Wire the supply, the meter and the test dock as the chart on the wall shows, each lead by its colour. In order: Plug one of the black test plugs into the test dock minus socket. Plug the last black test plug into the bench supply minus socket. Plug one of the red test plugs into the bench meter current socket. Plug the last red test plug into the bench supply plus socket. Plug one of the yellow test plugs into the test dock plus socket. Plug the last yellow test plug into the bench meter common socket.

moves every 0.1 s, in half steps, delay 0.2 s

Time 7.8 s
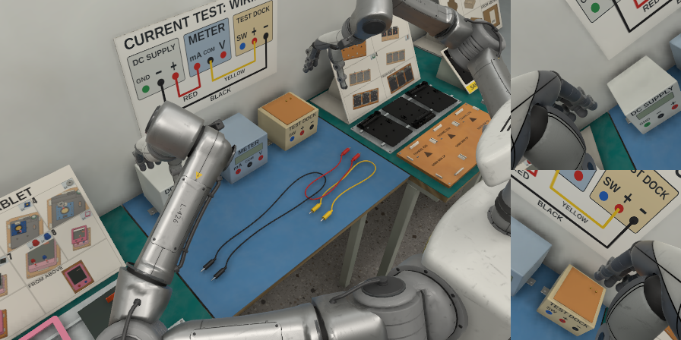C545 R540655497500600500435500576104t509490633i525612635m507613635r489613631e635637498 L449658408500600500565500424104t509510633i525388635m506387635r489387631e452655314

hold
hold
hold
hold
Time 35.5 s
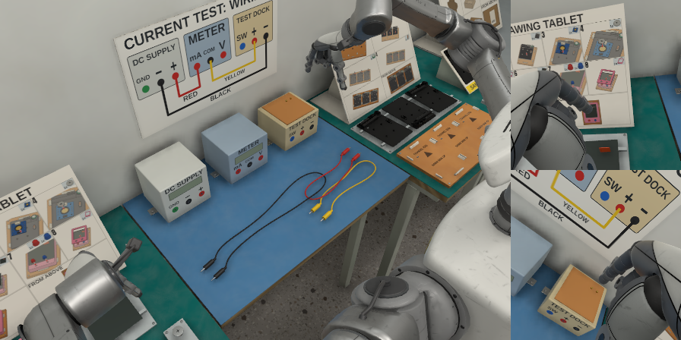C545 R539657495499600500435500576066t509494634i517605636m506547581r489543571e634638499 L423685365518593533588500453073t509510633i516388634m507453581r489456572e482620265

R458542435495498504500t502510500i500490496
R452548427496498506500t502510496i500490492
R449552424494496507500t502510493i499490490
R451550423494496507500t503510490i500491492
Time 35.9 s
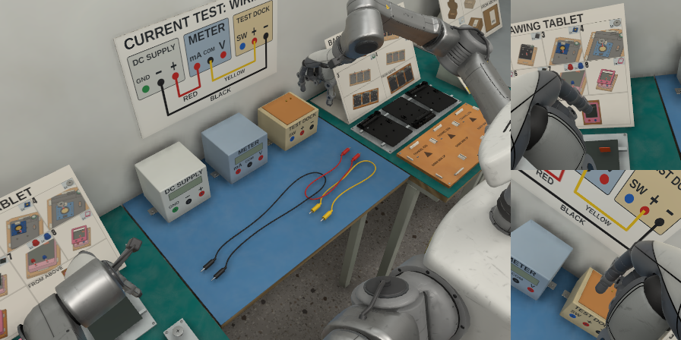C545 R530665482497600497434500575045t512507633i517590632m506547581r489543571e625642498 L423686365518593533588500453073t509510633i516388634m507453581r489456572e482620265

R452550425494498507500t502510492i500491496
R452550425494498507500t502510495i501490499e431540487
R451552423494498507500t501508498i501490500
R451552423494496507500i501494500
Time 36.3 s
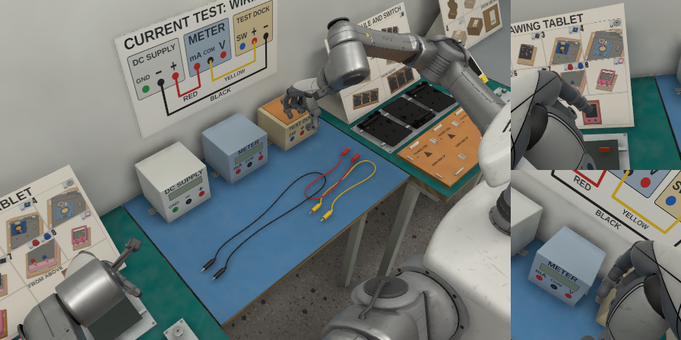C545 R520675468493599493432500574028t514519624i517579624m506547581r489543571e615646497 L423686365518593533588500452073t509510633i516388634m507453581r489456572e482620265

R451550423494496507500t501504500i501496500
R451550423494498507500t501504500
R451548423494498507500
R452550425494496507500t501505500e437544467
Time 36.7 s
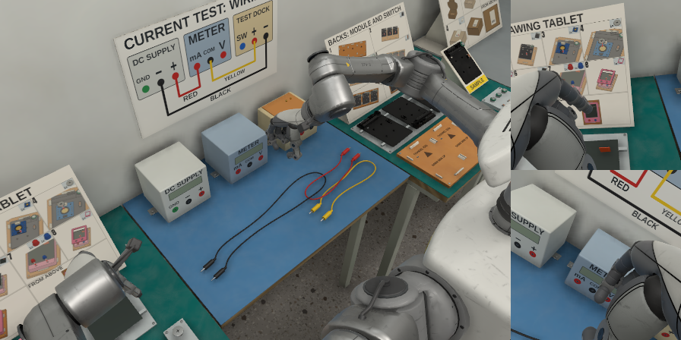C545 R509686452489599489431501572017t516526623i518571624m507547581r489543571e601654493 L423686365518593533588499452073t509510633i516388634m507453581r489456572e482620265

R452550425494496507500t500504499i500495498m500500499e437544462
R451550423494498507500t500501500i499499500e438544459
R451548423495498509500t500501500e441542456
R451550423495498509500i500502500m500500501
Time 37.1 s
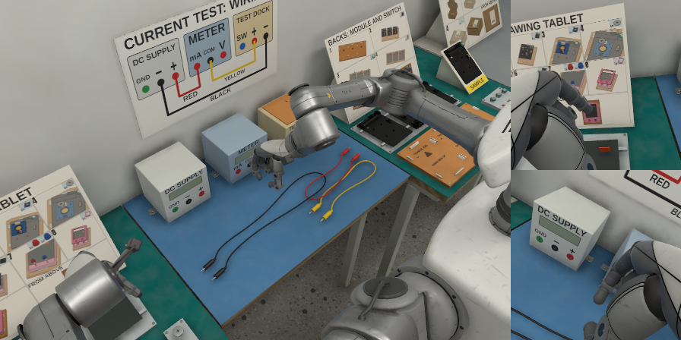C545 R498697436486598484429501571011t516531622i518569623m507547580r489543571e588662486 L423686365518593533588500453073t509510633i516388634m507453581r489456572e482620265

R452550425494498507500
R450550426494496507500
R452550425494496507500
R453550429494498507500e455516452
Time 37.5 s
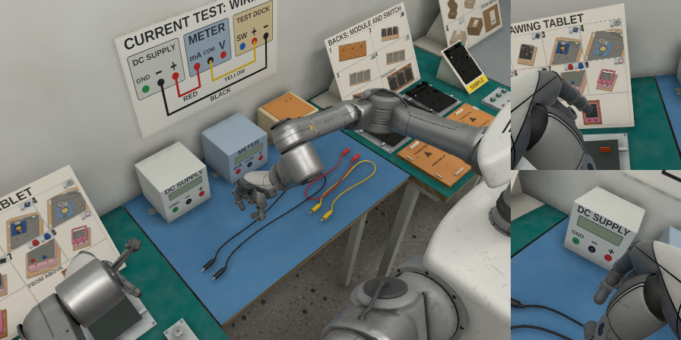C545 R487708419482596480428501570011t516531622i518570623m507547580r489543571e576669476 L423686365518593533588500453073t509510633i516388634m507453581r489456572e482620265

R460552439494498507500e464514459
R465550450493498510500
R476548465492498508500
R485542480494498507500e494518485
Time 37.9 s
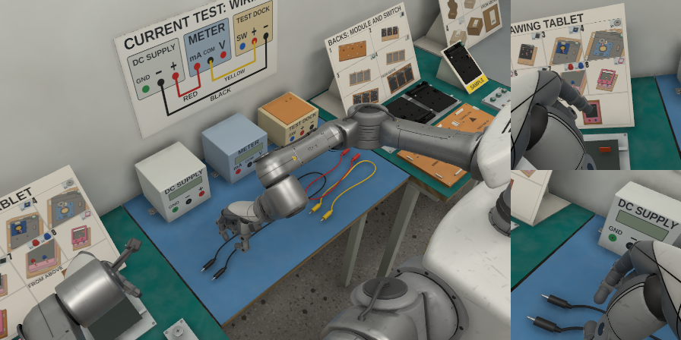C545 R477719405479595476427501568011t516531622i518570623m507547581r489543571e566674466 L423686365518593533588500453073t509510633i516388634m507453581r489456572e482620265

R493530490e496500495
R498516495497498503500e494492496
hold
R501500502
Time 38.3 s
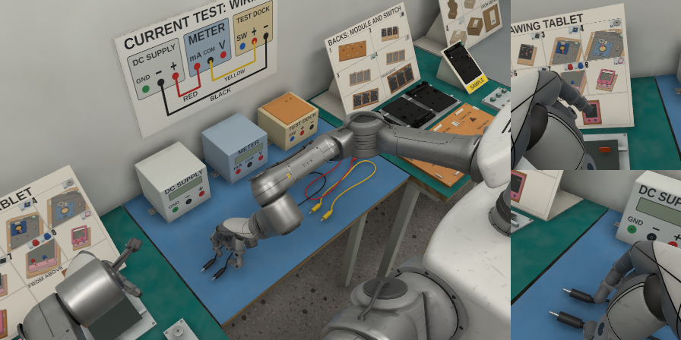C545 R474727400476593473426500567011t516531622i518570623m507547581r489543571e564677462 L423686365518593533588500452073t509510633i516388634m507453581r489456572e482620265

hold
hold
hold
hold
R504496500
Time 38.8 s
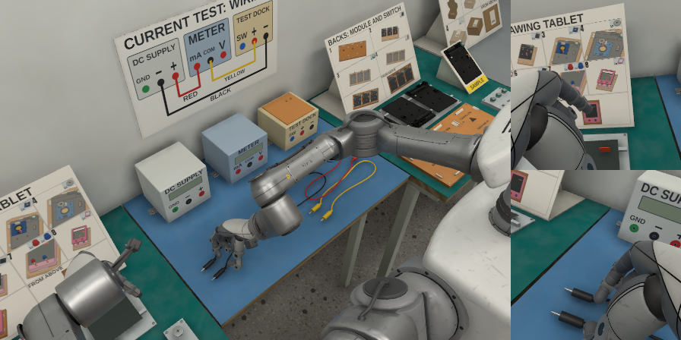C545 R473727400475593472425500567011t516531622i518570623m507547581r489543571e564677462 L423686365518593533588500453073t509510633i516388634m507453581r489456572e482620265

hold
R504496500
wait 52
R502498499
R498506495
R493514490
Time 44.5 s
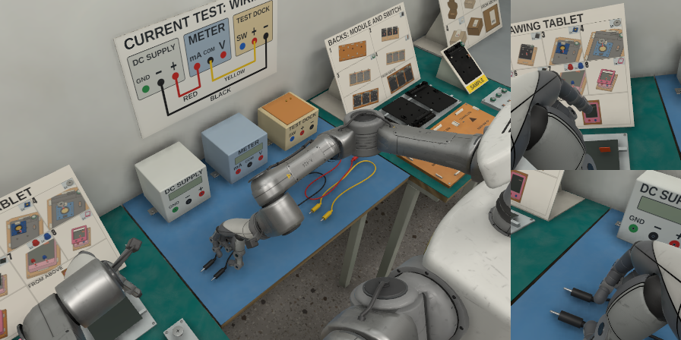C545 R474727401475593472425500567011t516531622i518570623m507547581r489543571e564676463 L423686365518593533588500452073t509510633i516388634m507453581r489456572e482620265

R489522485503500501500
R488524483
R493524490
R500520496
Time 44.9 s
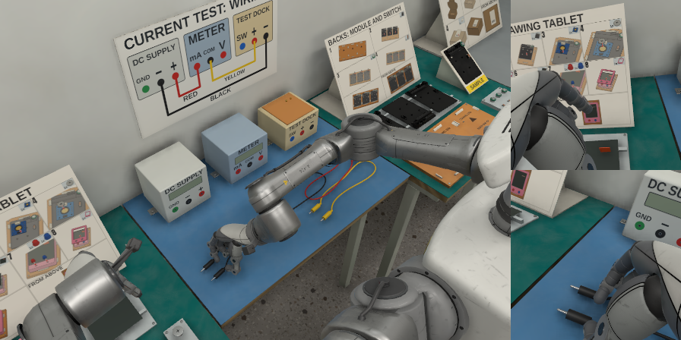C545 R471731398475593473425500567011t516531622i518570623m507547581r489543571e563678460 L423686365518593533588500453073t509510633i516388634m507453581r489456572e482620265

R502514499
R503510501
R504506500
Ri499500501
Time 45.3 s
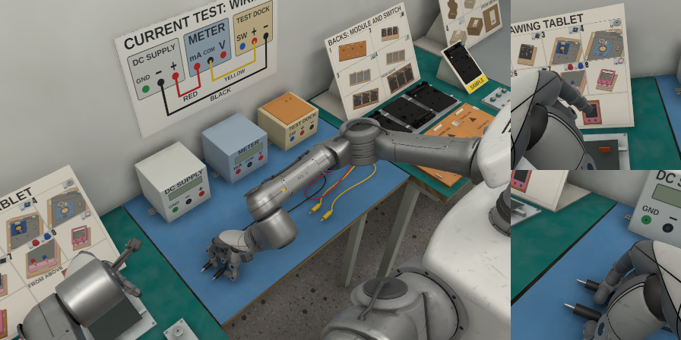C545 R471735397475593473425499567011t516531622i518570623m507547581r489543571e562680458 L423685365518593533588500452073t509510633i516388634m507453581r489456572e482620265

hold
Rt500502500
Rt501505500i500497501
Rt501505500i500496500
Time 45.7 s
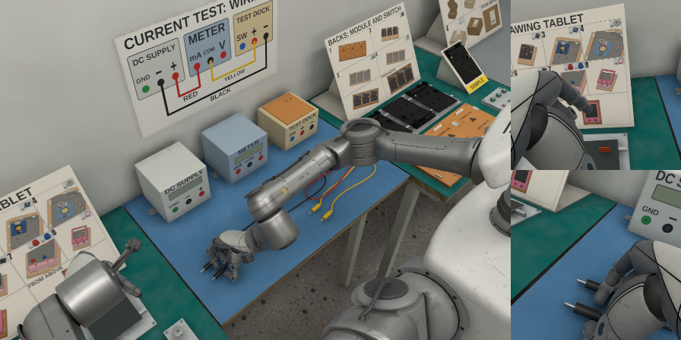C545 R471735397474593473425499567010t516531622i518569623m507547580r489543571e562680458 L423686365518593533588500453073t509510633i516388634m507453581r489456572e482620265

Rt501505500i500495500
Rt501505500i500495500
Rt501505500i500496501
Rt500502500i500496501
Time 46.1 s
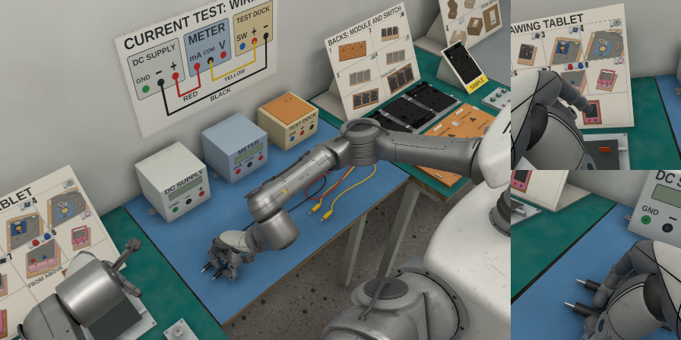C545 R471735397474593473425499567002t517537622i519564623m507547580r489543571e562680458 L423686365518593533588500452073t509510633i516388634m507453581r489456572e482620265

Rt501506498i501496498m500500499
Rt502517493i503485491m500500497r500501497
R502502499t503527487i505477484m500500496r500500497
Rt503528485i505476483r500500497
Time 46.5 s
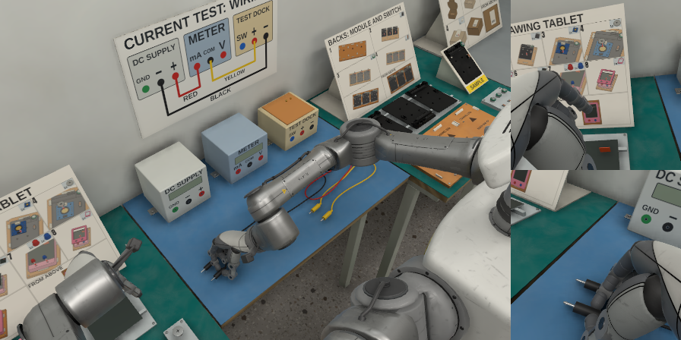C545 R471735397475593473425499567000t518539622i519562624m507547580r489543571e562680458 L423686365518593533588500452073t509510633i516388634m507453581r489456572e482620265

R503496501t503528486i505475484m500500497r500500497
R503490501500502500500t503528486m500500497r500500497
R503478501500506500500t503526487i505477485m500500497r500500497
R506466504497510499500t502520491i503481489m500500497r500501497
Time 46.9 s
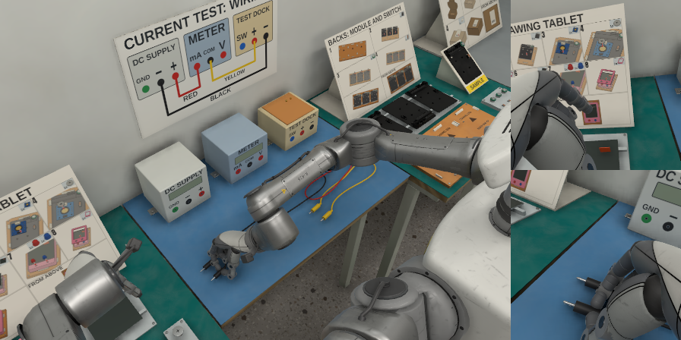C545 R471735398475593473426499567000t518541622i520561623m507547576r489544567e562680458 L423686365518593533588500452073t509510633i516388634m507453581r489456572e482620265

R515452515497518499500t501515494i502486493m500500497r500501497
R526442530497526497500t501513495i502489494m500500497r500501497e496450515
R539442548497530497500t501514494i502487493m500500497r500501497e506444528
R550444563497532497500t501517492i503484491m500500497e518456536
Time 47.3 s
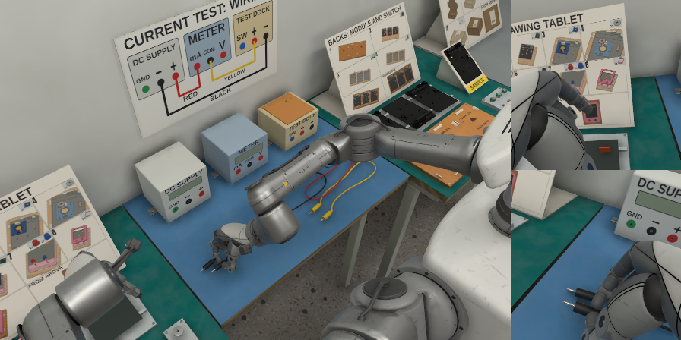C545 R472728400473593474433501574000t518540622i519561623m507547572r489545563e562677459 L423686365518593533588500452073t509510633i516388634m507453581r489456572e482620265

R556458573497532497500t502520490i504482489m500501498r500501499e532478543
R561472580496532495500t502523489i504479487r499501499e539490544
R566490585496532495500t503525487i503477484m500502499e550502550
R567498588497530497500t503528485i505475482
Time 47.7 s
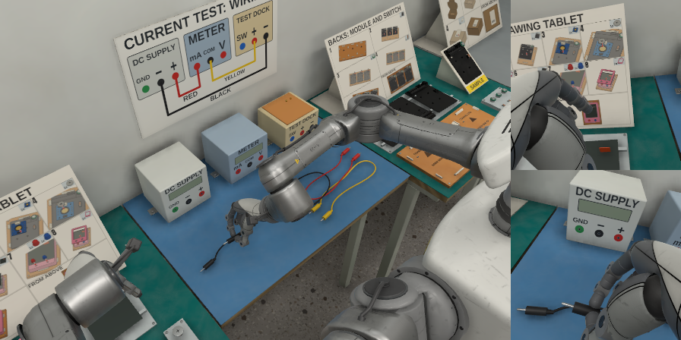C545 R482718414469592478451504587000t518541622i521561623m507547568r489546561e566668467 L423686365518592533588500452073t509510633i516388634m507453581r489456572e482620265

R567502588497530497500t503528485
R567504588497530497500t504528485
R568504590497530497500t504528485i506475483
R568504590495530498500t504528485e571512541
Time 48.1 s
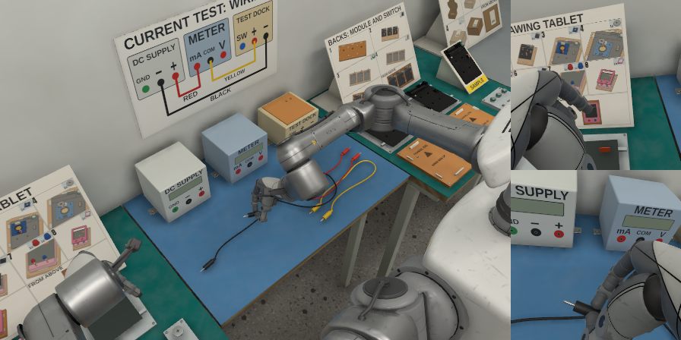C545 R495717432466592482471508595000t518541622i519561623m507549568r488546560e578668478 L423686365518592533588500452073t509510633i516388634m507453581r489456572e482620265

R569502588495530498500t504528485e567494538
R569504588497530497500t504528485e564474537
R567502588497530499500t504528485e568472536
R567502588496530500500t504528485e572488529
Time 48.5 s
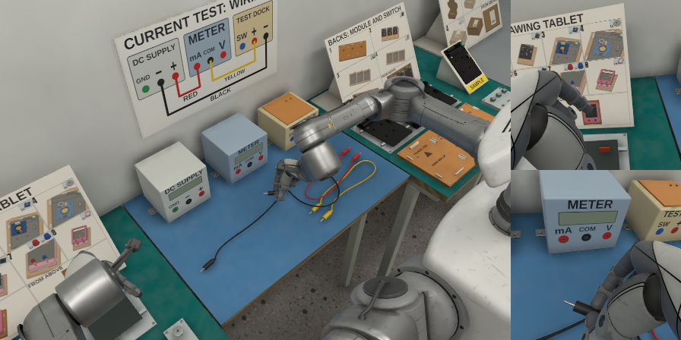C545 R509718451463592486492512599000t518541622i519561623m507549567r488546560e592669488 L423686365518593533588500452073t509510633i516388634m507453581r489456572e482620264

R567502588496530500500t503526486i505477484e575498526
R567502588496530500500t503523488i505479487e575500522
R567502588496530500500t502518492i504484491m500500499r500501499
R567504587496530500500t501512494i502488494
